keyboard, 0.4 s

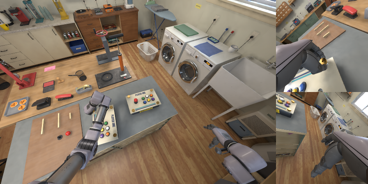R 459 661 81, 0 100 0, 20 0 98, 96, tips 15 -12 123, 26 105 124, 5 106 125, -16 106 122, -40 102 103. L -391 761 297, -1 100 1, 92 0 39, 18, tips 14 -30 124, 22 -63 126, 5 -63 125, -12 -43 55, -28 -40 51. Base. Head 11 57. Camera 855, 0 84 54, 100 0 0

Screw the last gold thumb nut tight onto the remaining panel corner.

L> a1 f8 w1 x15
